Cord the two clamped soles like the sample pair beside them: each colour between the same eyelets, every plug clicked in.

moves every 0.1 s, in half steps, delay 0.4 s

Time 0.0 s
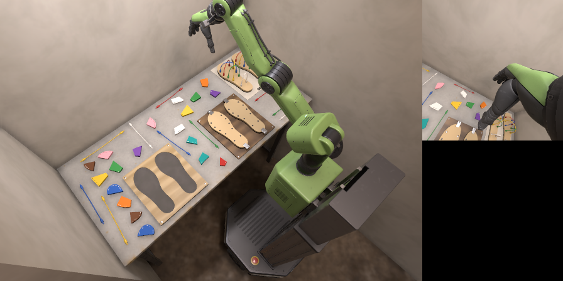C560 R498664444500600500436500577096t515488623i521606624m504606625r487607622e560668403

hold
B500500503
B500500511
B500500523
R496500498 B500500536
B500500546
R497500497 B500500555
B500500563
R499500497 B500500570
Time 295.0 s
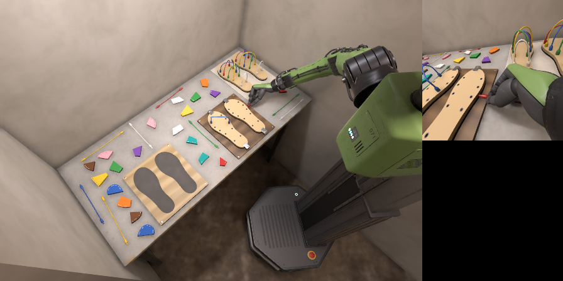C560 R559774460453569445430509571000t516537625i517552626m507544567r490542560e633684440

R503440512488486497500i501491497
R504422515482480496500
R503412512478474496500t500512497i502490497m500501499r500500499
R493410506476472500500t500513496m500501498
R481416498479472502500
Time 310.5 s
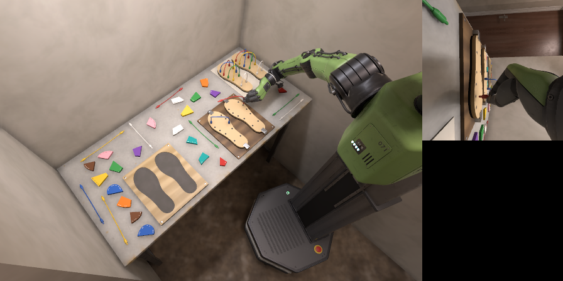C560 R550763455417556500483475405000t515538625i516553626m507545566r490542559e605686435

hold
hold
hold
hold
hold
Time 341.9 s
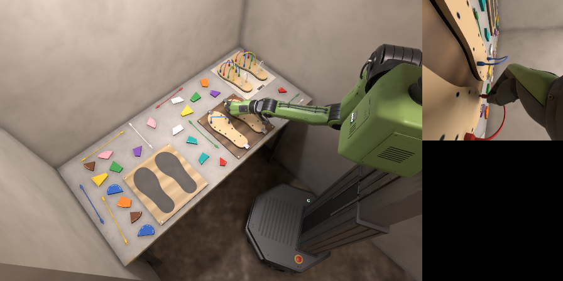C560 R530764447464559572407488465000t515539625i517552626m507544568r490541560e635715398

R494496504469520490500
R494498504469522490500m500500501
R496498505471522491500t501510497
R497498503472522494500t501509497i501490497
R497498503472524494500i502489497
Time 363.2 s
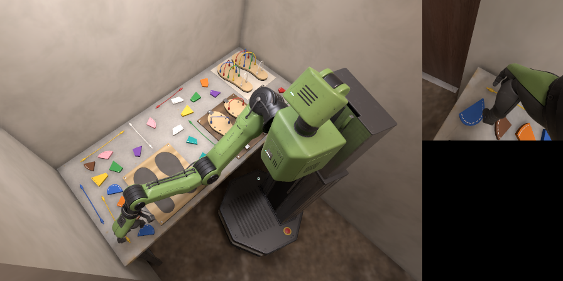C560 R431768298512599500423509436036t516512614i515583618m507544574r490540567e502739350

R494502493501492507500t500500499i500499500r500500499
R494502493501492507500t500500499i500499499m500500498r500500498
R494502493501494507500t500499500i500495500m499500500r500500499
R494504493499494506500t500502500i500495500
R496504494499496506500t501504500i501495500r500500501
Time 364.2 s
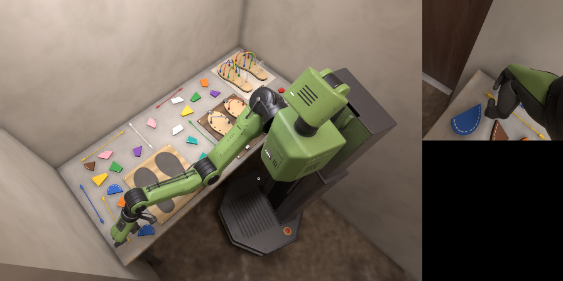C560 R428769295501600501430502429012t517527606i518565608m506544574r490540566e503739350

R496502498501496503500t500502500i500498500r500500499
R498502499501498503500i500501500r500500501
hold
R501500498499498502500i500501500
R499500497
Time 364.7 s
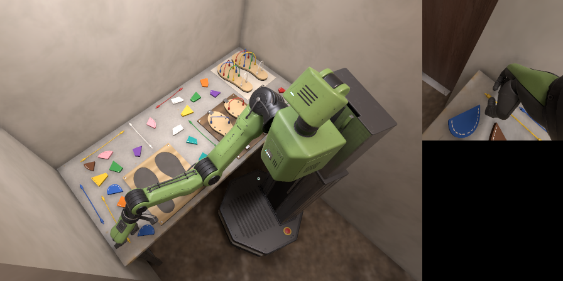C560 R428770294497600502433499426010t517529606i518564608m506543574r490540566e503740350

R498502499501498503500
hold
hold
hold
R494510499498506499500
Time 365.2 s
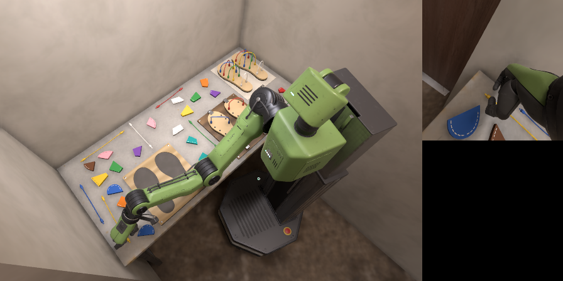C560 R427770294495600502434498425009t517530606i518565608m506543574r490540566e504740350

R487520499495510496500
R486528498495512496500
R487530499495510496500
R494528499497508497500
R496522500
R497516501
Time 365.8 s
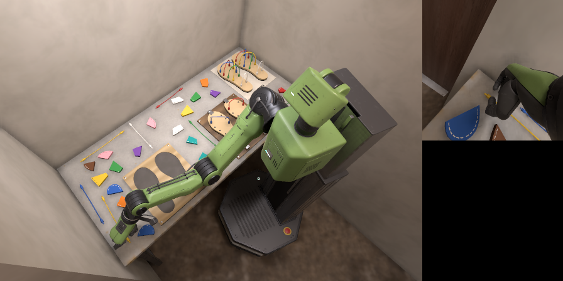C560 R425773293497600501430498428009t517530606i518565608m506543574r490540566e503739350

R500510500
hold
R500502500
hold
hold
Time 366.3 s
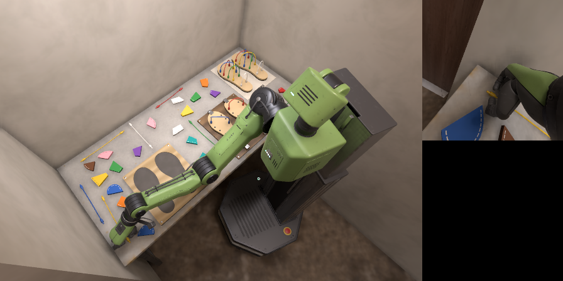C560 R424779293498600499427498432009t517530606i518565608m506543574r490540566e502739351

R500500500
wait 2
R500502500
R500504500
R500506500
Rt500504500i500496500
hold
R500506500i500496501
Rt500502501i500496501
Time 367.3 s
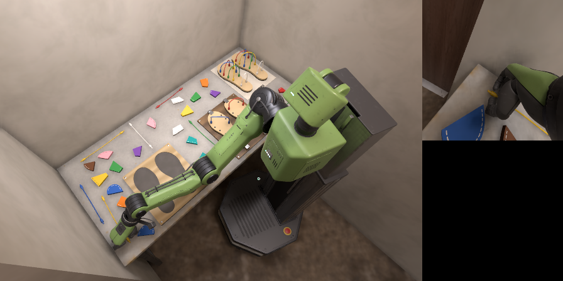C560 R424780293498600499427498432009t517530606i518564607m506543574r490540566e502739351

Rt500502501i500496501
Ri500495500
Rt500502500i500495500
Rt500501500i500499500
Rt500500499i500499499r500500499
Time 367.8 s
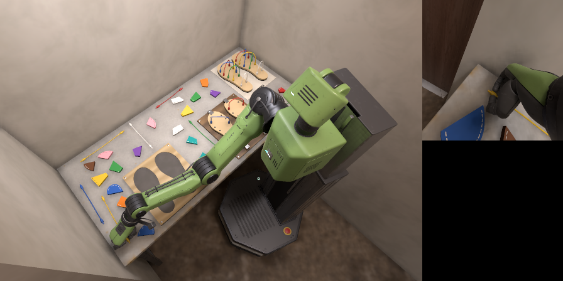C560 R424780293498600499427498432002t517534606i518559608m506543574r490540566e502739351

Rt501502498i501497498m500500497r500500497
hold
Rt501503499m500500497r500500497
Rm500500497r500500497
Rm500500497r500500497
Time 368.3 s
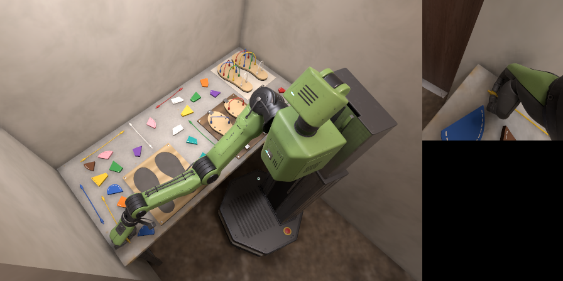C560 R424780293498600499427498432000t517535606i519557607m506543573r490540565e502739351

R502506501m500500497r500500497
Rm500500497r500500497
hold
Rm500501497r500501498
hold
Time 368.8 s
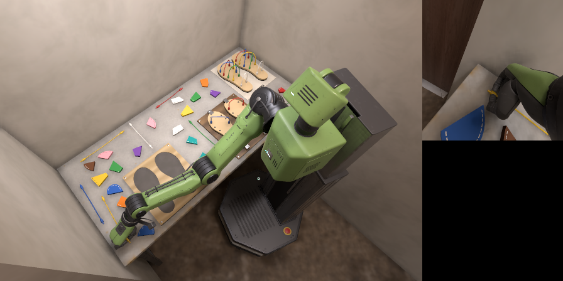C560 R424780293498600499427498432000t518535605i519556607m506543568r490540561e502739351

hold
R502500501r500502499
R502490501
R499472502
R498450504
R497432507
R495418511
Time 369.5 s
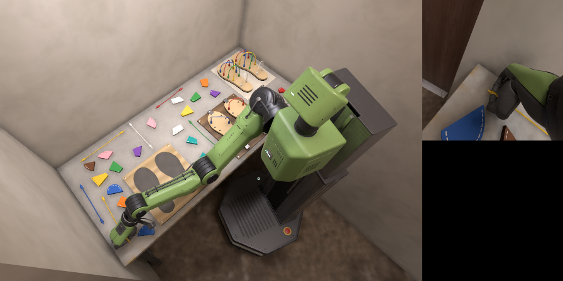C560 R424780293498600499427498432000t518535606i519557607m506544565r490542557e502739351

R494414517502502501500
R494416523
R486422531504502502500
R477426536505504503500
R473428540507504503500
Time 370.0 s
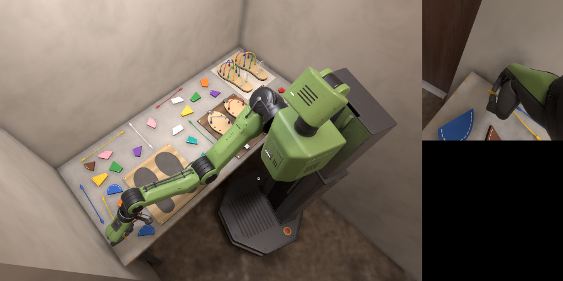C560 R423764295498600499427498432000t518535606i519557607m506544564r490543557e500736350

R476428542505504503500
R485432546505506504500
R494442550500508504500
R511464558496514505500
R529486562491516505500
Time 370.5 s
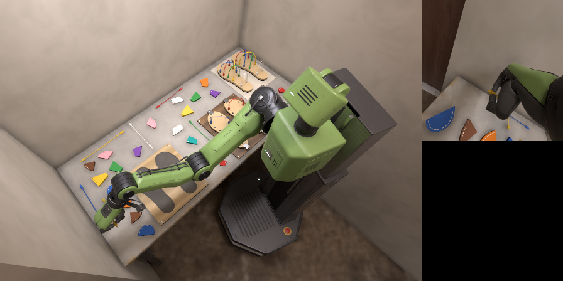C560 R418743304496600504425499434000t518535606i519556607m506544564r490543557e492728352

R541498569490518508500
R544496571490520508500
R539496562490518507500
R533496548491516505500
R522498532494510504500
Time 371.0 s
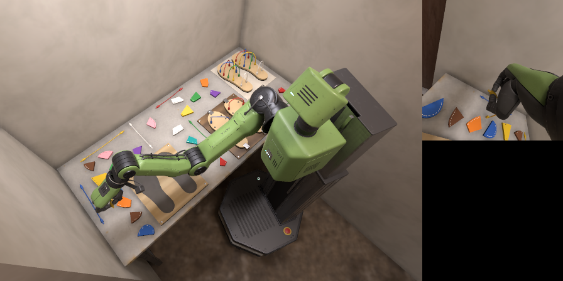C560 R421733319491600501418493443000t518535606i519556607m506544564r490543557e494736359

R513498519497506501500
R505500509500502500500
R501500503
hold
hold
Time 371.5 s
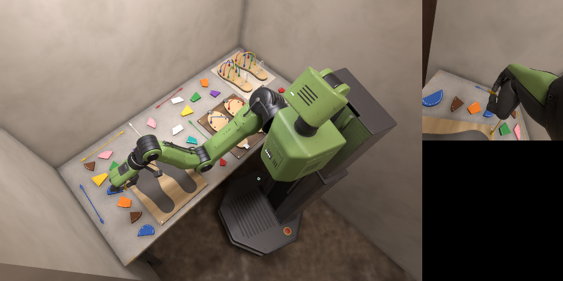C560 R429732332485599495412484456000t518535606i519556607m506544564r490543557e498745366

hold
R500498500
R500492500e502494501
R500482500e502484501
R500472500e502472501
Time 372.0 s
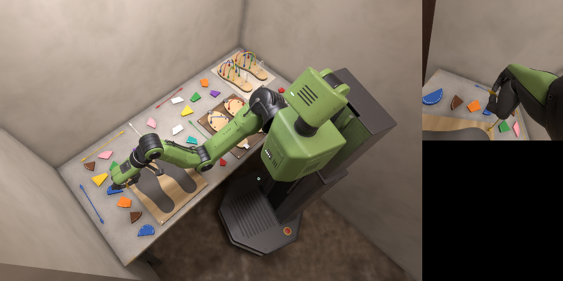C560 R430732332485599495412484456000t518535606i519556607m506544564r490543557e498745366

R500464500e502464501
R500454500e500456500
R500446500e496452498
R500448500e496452498
R500452500e498456499
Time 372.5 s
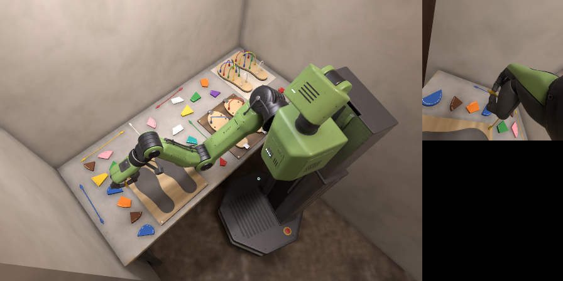C560 R430727332485599495412484456000t518535606i519556607m506544564r490543557e498739366

R500458500e500460500
R500460500e500460500
R501462498e502462501
R501462498e502462501
R500460500e502460501
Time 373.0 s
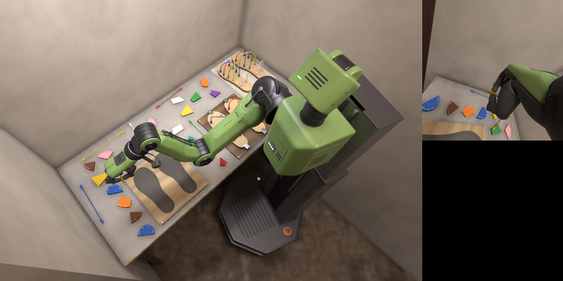C560 R430714332485599495412484456000t518535606i519556607m506544564r490543557e497727366

R500456500e500458500
R500458500e500460500
R500460500e502462501
R500460500e502460501
R500458500e502460501
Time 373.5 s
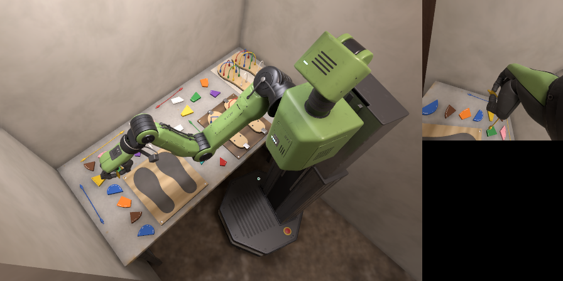C560 R430703332485599495412484456000t518535606i519556607m506544564r490543557e497716366

R500458500e502460501
R500456500e500458500
R500458500e500458500
R500460500e502460501
R500458500e502460501
